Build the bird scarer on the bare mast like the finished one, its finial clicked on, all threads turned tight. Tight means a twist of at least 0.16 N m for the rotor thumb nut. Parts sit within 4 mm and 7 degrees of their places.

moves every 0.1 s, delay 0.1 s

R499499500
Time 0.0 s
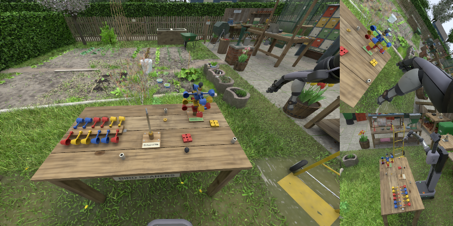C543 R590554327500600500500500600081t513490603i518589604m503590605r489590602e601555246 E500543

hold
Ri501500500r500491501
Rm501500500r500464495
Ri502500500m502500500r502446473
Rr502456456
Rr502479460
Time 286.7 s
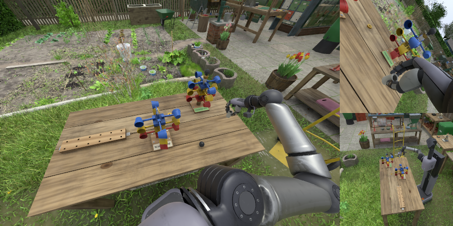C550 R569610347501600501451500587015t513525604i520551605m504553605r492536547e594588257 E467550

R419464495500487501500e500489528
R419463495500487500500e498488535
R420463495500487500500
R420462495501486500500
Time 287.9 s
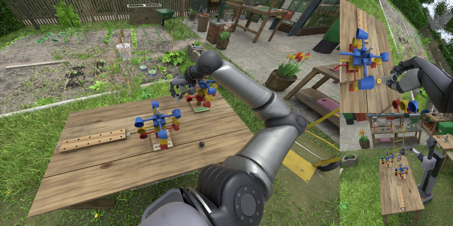C550 R499579343501600502418500558015t513525604i520551605m505553605r492536547e579565300 E467550

R453490482501493500500
R468497481
R482501485500498500500
hold
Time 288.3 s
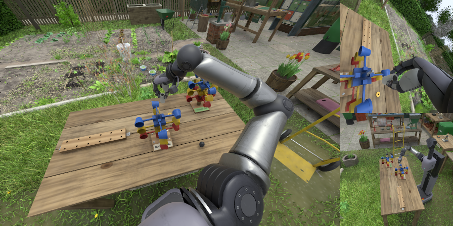C550 R487577338501600503415499552015t512525605i520551605m505554605r492536547e573560305 E467550

hold
R499500498
Rt501514496
hold
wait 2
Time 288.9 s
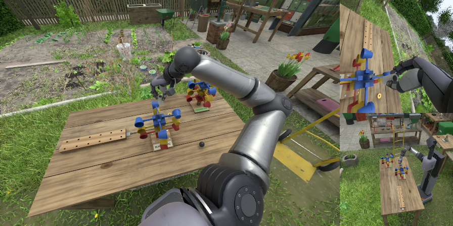C550 R486577337501600503415500552015t512525605i520551605m505554605r492536547e572560306 E467550

hold
R499499498
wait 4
R496500493
R492501486501499499500
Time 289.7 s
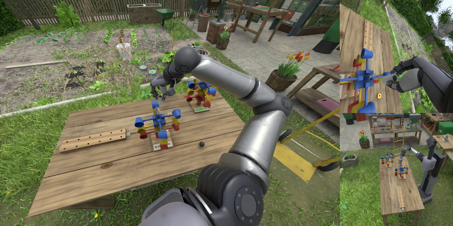C550 R485577336501600503415500552015t512525605i520551605m505554605r492536547e572560306 E467550

R489503481501499498500
R489505481
R491509485
R495512491
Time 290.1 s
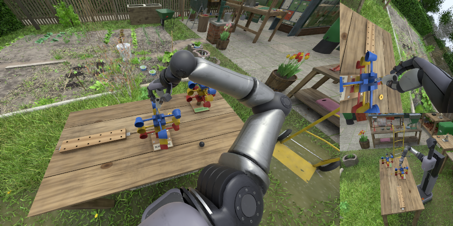C550 R483579331503600504414501551015t512525605i520551605m505554605r492536547e571559306 E467550

R497517496
R499521498
R499523499
R499522499
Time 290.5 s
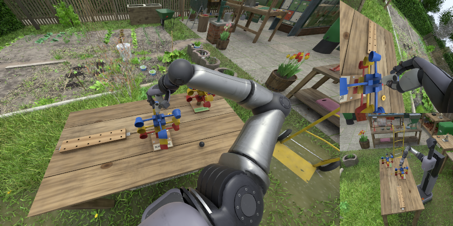C550 R482586331503600504414501552015t512525605i520551605m505554605r492536547e572561306 E467550

R499520499
R499516499t502514496i499495499
R499511499
hold
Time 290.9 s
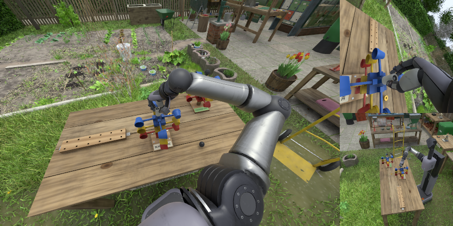C550 R482590331503600504414501551015t513525605i520551605m505553605r492536547e573562305 E467550

hold
hold
hold
R500505500499500500500
R500510500498500501500
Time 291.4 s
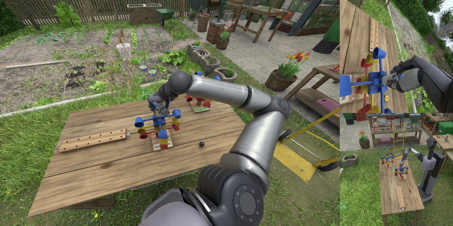C550 R482591331503600503414501551015t513525605i520551605m505553605r492536547e573563305 E467550

R500514500
R500515500498500501500
R500514500
R499511499t500510497i499496499m500493498
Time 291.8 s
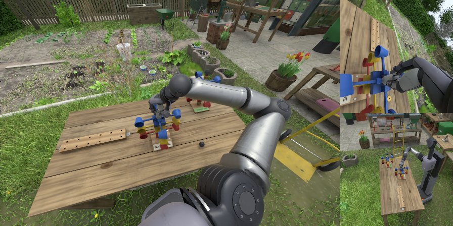C550 R482596331502600501414501551015t513525605i520551605m505553605r492536547e574564305 E467550

R499507499t500504499i500499499m500498499
R499504499t500499500i500501500m500501500
Rt500498500i500502500m500502500
Rt500497500i500503500m500503500
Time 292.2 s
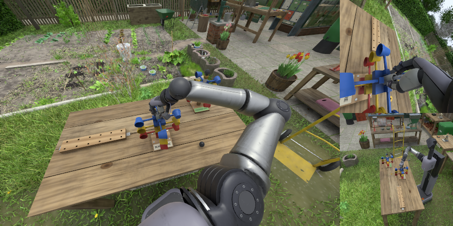C550 R482598331502600501414501551019t513523605i520553605m505555605r492536547e574565304 E467550

Rt500496500i500504500m500504500
Rt500490500i500512500m500510500r500498504
Rt500492500i500510500m500508500r500499504
Rr500499504
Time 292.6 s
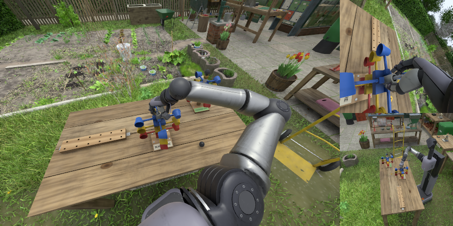C550 R482598331502600501414501551037t513515605i520564605m505564605r492535550e574565304 E467550

Rr500499505
hold
hold
hold
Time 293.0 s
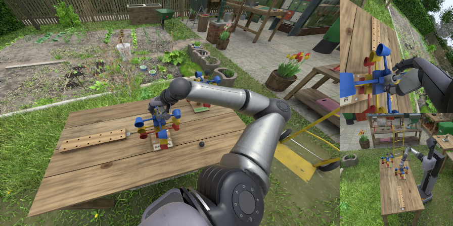C550 R482598331502600501414501551039t513513605i520565605m505565605r492534555e574565304 E467550

Rr500500501
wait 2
R499492499
R499483500
R500469502500501500500
R503461505t500496500i500504500m501504500
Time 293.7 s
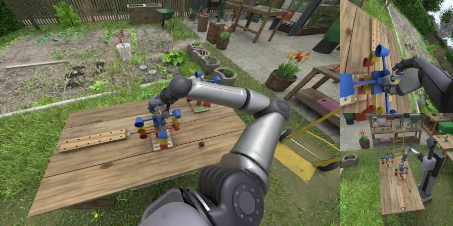C550 R482594331502600501414501552039t513513605i520565605m505565605r492534555e574563305 E467550

R507460511500500500500i500505500
R513468519500498500500m500504500
R521487530500495500500m500502500
R529508540500493500500
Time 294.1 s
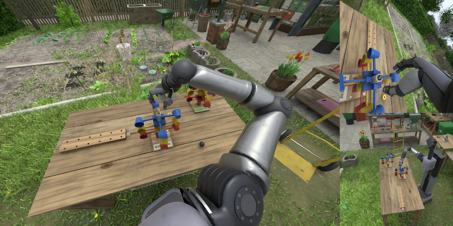C550 R486584336502600501414501550047t513510605i520570605m505569605r492534555e574562305 E467550

R533527550500490501500
R534539556500488501500
R528549558500486500500
R521557557500485500500e492510510
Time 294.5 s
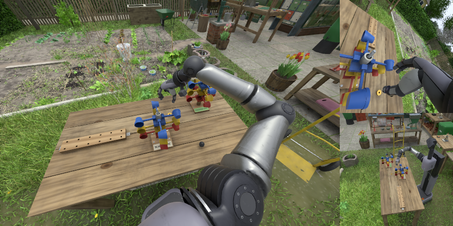C550 R496593352500600500408500540048t513509605i520570605m505570605r492534555e576565303 E467550

R510564552500484500500
R501569548501483500500
R495572543501484500500
R492574538501485501500
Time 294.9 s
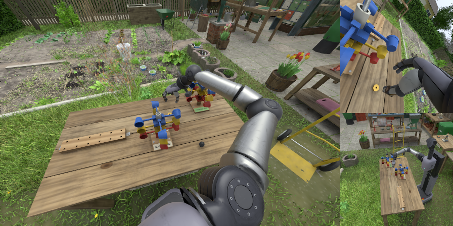C550 R498614368500600499403500523048t513509605i520570605m505570605r492534555e569568309 E467550

R493572530501488501500
R495568521501491501500
R498560512
R499553505
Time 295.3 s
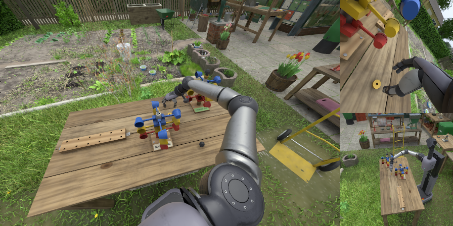C550 R496635376499600499401499512048t513509605i520570605m505570605r492534555e558573316 E467550

R499542501
R499532500
R500520499
hold
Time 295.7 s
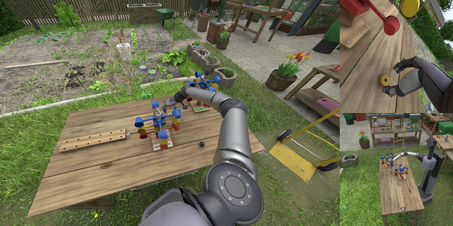C550 R496647377499600500401499511048t513509605i520570605m505570605r492534555e555577317 E467550

hold
hold
hold
R499504500501498499500t500503500i500496500m500497500
R499509500501495499500t500505500i500498500m500498500
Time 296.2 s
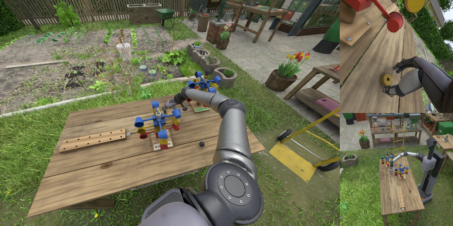C550 R496648377499600500401499511047t513510605i520569605m505569605r492534555e555578318 E467550

R499515500t500503500i500497500m500497500e491513503
R499516499t500506499i499497499m500497499
R500513499t499500500i500499500m500499500
hold
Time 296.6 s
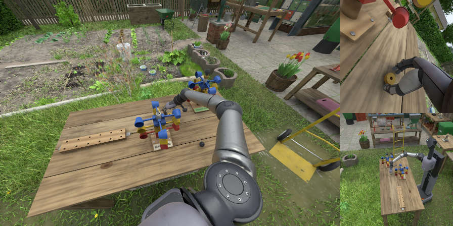C550 R496653377500600500400500507039t513514604i520566605m505566605r492534555e552581318 E467550

hold
Rt500504500i500496500m500496500
Rt500505500i500495500m500495500
Ri500495500m500495500
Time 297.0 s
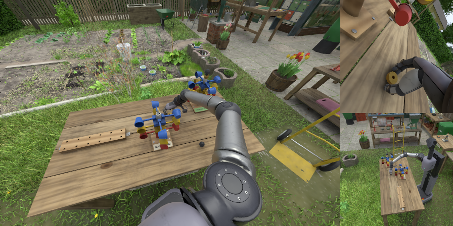C550 R496654377500600501400500507035t512516605i520563605m505563605r492534555e552581318 E467550

Rt500505500i500495500m500495500
Rt500505500i500495500m500495500
Rt500505500i500495500m500495500
Rt500505500i500495500m500495500
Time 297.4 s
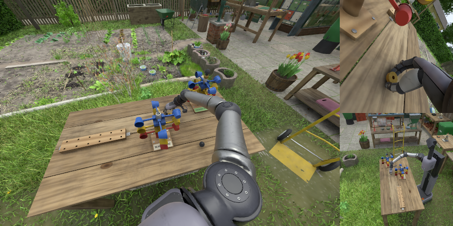C550 R496654377500600501400500507025t513520605i520558605m505558606r492534555e552581318 E467550

Rt500502500i500499500m500499500
Rt501508498i499497499m500497499r500500499
Rt501515495i499495498m500494497r500500497
Rt502519494i499492497m500491496
R499494499t501517495i499492498
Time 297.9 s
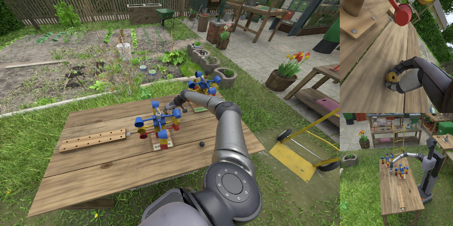C550 R496654377500600501400500507022t513522604i520557605m505558605r492534554e552581318 E467550

R499487499i499491498m499490497r500500498
R499477499t501517495r500500498
R500471499r500500498
R500470499
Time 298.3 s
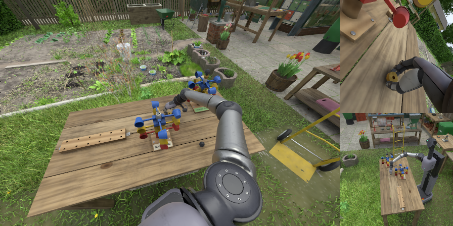C550 R496649377500600501400500507021t513523604i520556605m505557605r492534551e554579318 E467550

R500475498r500500498
R500484498
R500491499
Rr500501498
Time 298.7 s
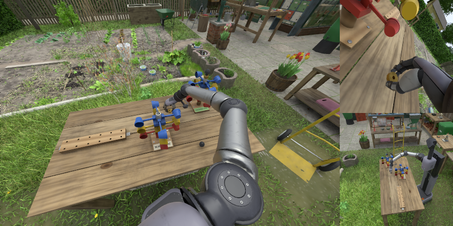C550 R496643377500600501400500507021t513523604i520556605m505557606r492534549e555576317 E467550

hold
hold
R499491499500499500500
R500481497500498500500t500517495r500501499
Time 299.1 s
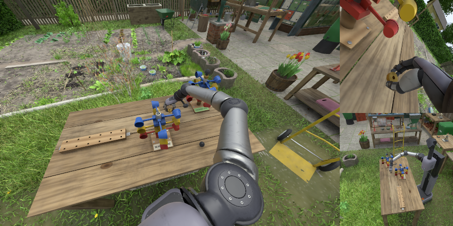C550 R496643377500600501400500507021t513523604i520556605m505557606r492535548e555576317 E467550

R503464492500493500500
R507449486500488500500
R509434479500482500500
R509426473500477500500
